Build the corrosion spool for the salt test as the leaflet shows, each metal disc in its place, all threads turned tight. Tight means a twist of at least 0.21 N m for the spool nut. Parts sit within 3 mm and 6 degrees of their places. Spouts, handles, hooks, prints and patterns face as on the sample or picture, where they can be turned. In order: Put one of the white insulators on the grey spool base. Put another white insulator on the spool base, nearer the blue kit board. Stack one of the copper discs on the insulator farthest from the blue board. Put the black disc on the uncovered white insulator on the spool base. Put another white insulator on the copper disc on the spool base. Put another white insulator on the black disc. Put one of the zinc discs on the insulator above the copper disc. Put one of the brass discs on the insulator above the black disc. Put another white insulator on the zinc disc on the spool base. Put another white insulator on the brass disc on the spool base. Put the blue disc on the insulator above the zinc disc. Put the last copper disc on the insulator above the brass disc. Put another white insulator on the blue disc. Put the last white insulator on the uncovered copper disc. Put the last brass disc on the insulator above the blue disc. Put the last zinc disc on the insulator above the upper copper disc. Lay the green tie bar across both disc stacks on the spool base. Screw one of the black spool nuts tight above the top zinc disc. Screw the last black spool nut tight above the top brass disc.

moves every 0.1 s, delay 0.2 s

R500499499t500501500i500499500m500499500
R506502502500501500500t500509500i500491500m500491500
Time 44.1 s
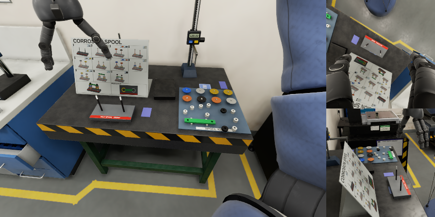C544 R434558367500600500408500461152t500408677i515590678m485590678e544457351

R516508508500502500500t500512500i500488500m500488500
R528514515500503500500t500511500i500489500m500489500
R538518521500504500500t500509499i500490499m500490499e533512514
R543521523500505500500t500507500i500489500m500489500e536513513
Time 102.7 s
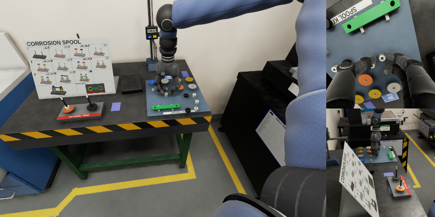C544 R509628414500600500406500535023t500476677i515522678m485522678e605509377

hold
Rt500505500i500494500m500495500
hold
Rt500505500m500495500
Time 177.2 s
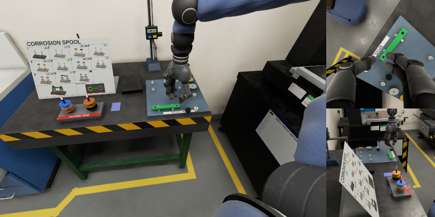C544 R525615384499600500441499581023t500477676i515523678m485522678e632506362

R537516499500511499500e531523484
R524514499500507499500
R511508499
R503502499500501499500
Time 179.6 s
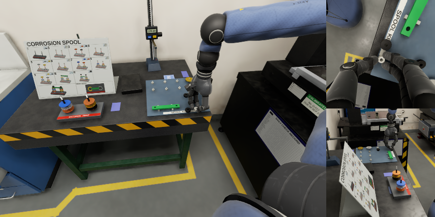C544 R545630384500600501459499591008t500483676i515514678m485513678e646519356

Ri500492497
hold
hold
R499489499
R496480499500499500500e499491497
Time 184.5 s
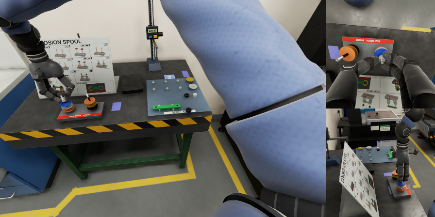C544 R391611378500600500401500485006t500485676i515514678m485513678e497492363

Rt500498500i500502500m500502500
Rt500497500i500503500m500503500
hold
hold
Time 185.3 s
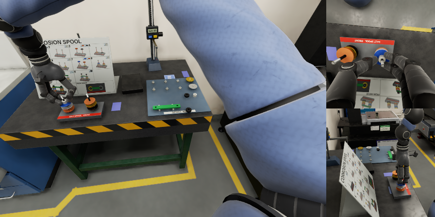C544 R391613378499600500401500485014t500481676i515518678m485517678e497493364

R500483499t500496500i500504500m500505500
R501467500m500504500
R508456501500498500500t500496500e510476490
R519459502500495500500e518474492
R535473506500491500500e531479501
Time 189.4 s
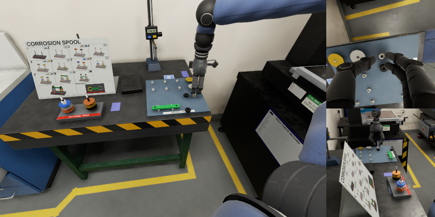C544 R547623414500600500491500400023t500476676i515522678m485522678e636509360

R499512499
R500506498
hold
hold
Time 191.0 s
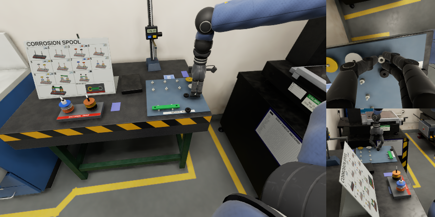C544 R547630414500600500490500400007t500483677i515514678m485513678e636511361

Rt500509496
hold
hold
R499490499
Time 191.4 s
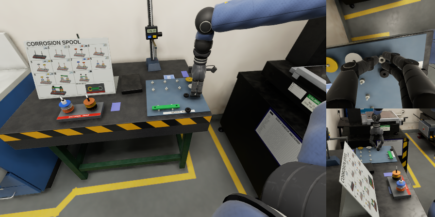C544 R547630414500600500490500400006t500484676i515514678m485513678e636511361

R496481498501501500500
R484475496501504500500e493488500
R469476492500509500500e480484507
R456479490500512500500e470483513
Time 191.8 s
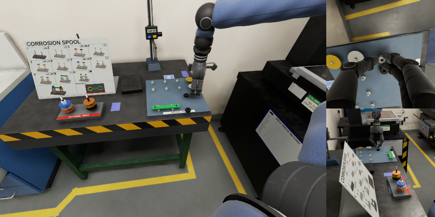C544 R544624414500600501488501401006t500484676i515513678m485513678e635509360

R449483488500514500500e465487517
R448486487499515500500e464488517
R447487487499515501500e462489516
R447485488500515501500e462489515
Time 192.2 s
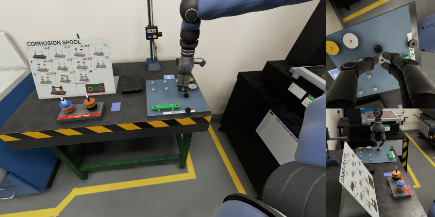C544 R525617409500600500469500405006t500484676i515513678m485513678e620501366

R448485487500515501500e461490514
R448486487500515501500e460491513
R448486488500515501500e460493512
R448486488500515500500e457494512
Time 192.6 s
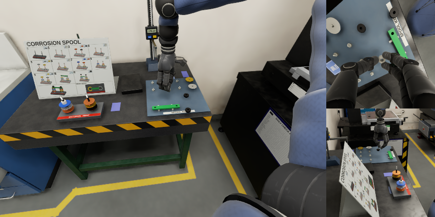C544 R503612404500600500449500414006t500484676i515513678m485513678e603496372

R448486487500515500500e457494510
R447486487500515501500e458494508
R447486487500515501500e458495507
R448486487500515501500e456496507
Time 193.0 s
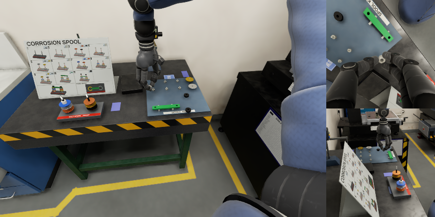C544 R482606399500600500431500427006t500484676i515513678m485513678e584491375

R448486488500515501500e456497505
R447486488500515501500e453488498
R448487487500514500500e451483493
R447485487500514500500e452487494
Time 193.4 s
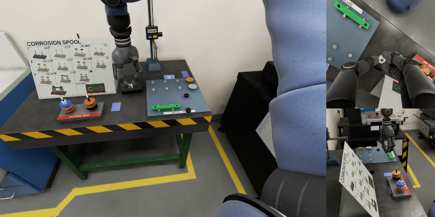C544 R460601394500600500417500444006t500484676i515513678m485513678e565488376

R448486487500515501500e454496497
R448490488500515501500
R447492488501515501500
R449497487501515500500
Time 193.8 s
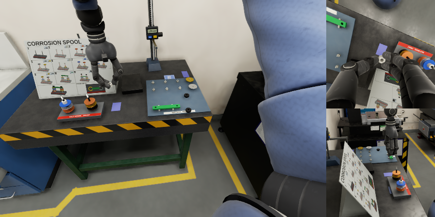C544 R438596389500600500407500463006t500484676i515513678m485513678e544484374

R453500487500513500500e455501492
R463502490500510501500e464494488
R475500494501507501500t500508497i500490496e476495490
R488500496500504501500e489501497
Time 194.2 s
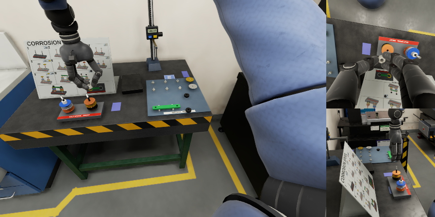C544 R418596384500600500402500483006t500484676i515513678m485513678e526483370

hold
hold
hold
R501505495
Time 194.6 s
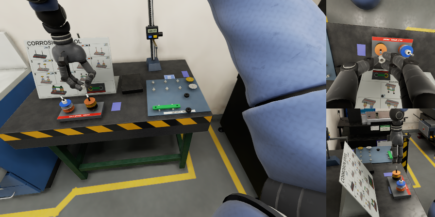C544 R416596384500600500401500485006t500484676i515513678m485513678e523483369

R503511493501500500500
R503513495
R501510497
R499508498
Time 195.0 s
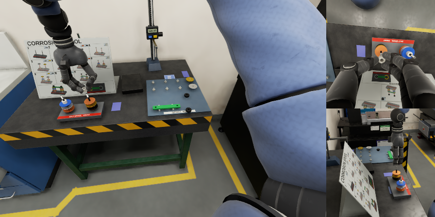C544 R417600382499600500401500485006t500484676i515513678m485513678e524485370

R499509498
R500516499
R500523499
R500522499e496514507
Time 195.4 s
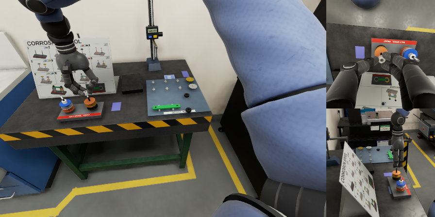C544 R417605382499600500401500485006t500484676i515513678m485513678e523488372

R500516499t500506497i500493497m500495498e497509505
R500508498t500502499i500498499m500498499
Rt500499500i500501500m500501500
Rt500498500i500502500m500503500
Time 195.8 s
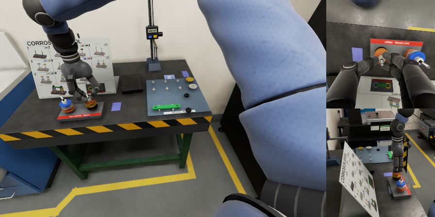C544 R417613382499600500401500485007t500483676i515513678m485513678e522492374

Rt500497500i500504500m500504500
R499499499
hold
Rt500501500
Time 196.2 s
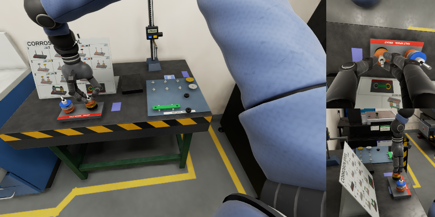C544 R417613382499600500401499485013t500480676i515516678m485516678e522492374

Rt500501500
hold
hold
R499483499t500492500i500509500m500509500
R500467499t500483500i500517500m500517500
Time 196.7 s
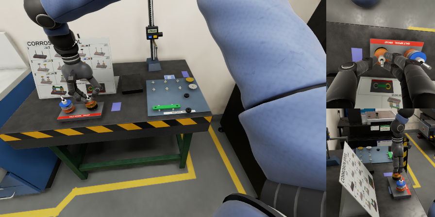C544 R417613382499600500401499485014t500481676i515517678m485517678e522492374

R506456502t500483500i500517500m500518500e511478489
R516458507t500488500i500512500e518478490
R530472515e529486498
R542491522e537496506
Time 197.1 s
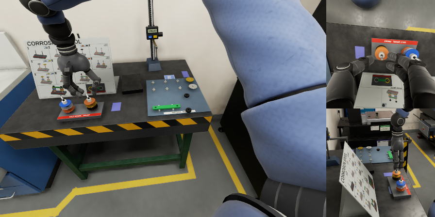C544 R419600383499600501401499485044t500466677i515533678m485532678e528483370

R548504525e541503509
R548506525e541505508
R548507524e540506507
R547508524e539506506
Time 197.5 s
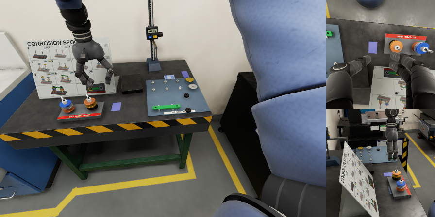C544 R436597393499600500401499485051t500463677i515536678m485536678e545483373

R548509524e538507506
R548509524500499499500e538508505
R548509524e537509503
R548509524e536509502
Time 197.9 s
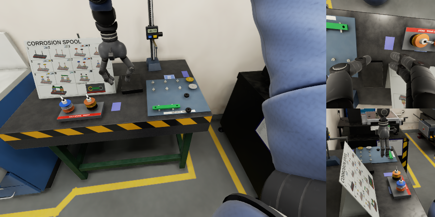C544 R456601404499600500401499485051t500463677i515536678m485536678e562485375

R548508525e536508501
R547507524e535508500
R548508524e534510499
R548509525e532510499
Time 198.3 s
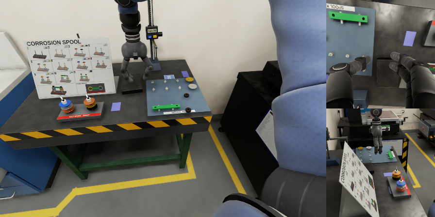C544 R476605414499600500401499484051t500462677i515536678m485536678e577488375

R548509525e531510498
R547509524e530510498
R547508524e528511497
R547507524e528513498
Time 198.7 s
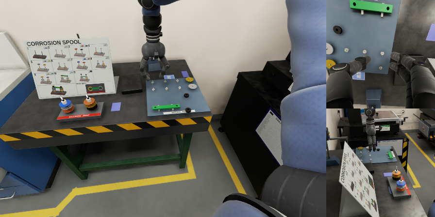C544 R496609425499600500401499484051t500462677i515536678m485536678e591491374

R548508525e532524501
R548508525e531525502
R549510525e526519499
R547508524501499499500e521512497
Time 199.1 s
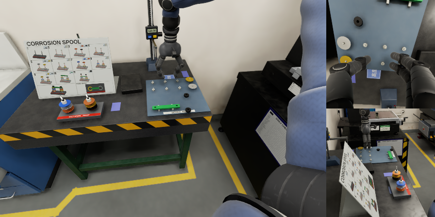C544 R516613437499600500401499484051t500462677i515536678m485536678e604499373

R546510523e518513498
R543513522e516514499
R533515517e511514501
R522514510e509517503
